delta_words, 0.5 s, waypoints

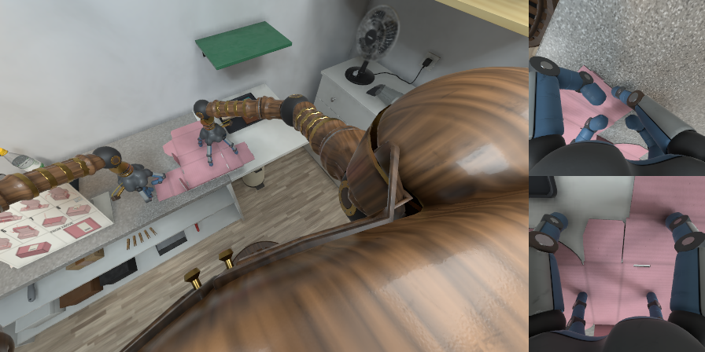R -268 831 627, 0 100 0, -24 1 -97, 195, tips 0 -110 179, 110 0 179, 0 110 178, -110 0 179. L -572 820 361, 0 100 0, -88 0 -48, 14, tips 0 0 178, 34 0 132, 0 -34 132, -34 0 132. Base. Camera 849, 0 88 47, 100 0 0

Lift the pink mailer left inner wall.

R right 2 down 9 near 1 tipaway 1 close 10t500500500i497500501m497494503r505503501 L right 12 down 12 away 6 tipaway 0 open 1t500499500i500500500m500500499r500500500 B500500500
